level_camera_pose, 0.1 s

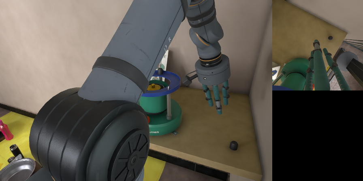R 277 372 526, 29 95 13, 66 -10 -75, 44. Base. Camera 523, -5 46 88, 99 11 0
R569593382529595513566490425044 B500500500

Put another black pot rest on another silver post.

R574603374527596508560489421044
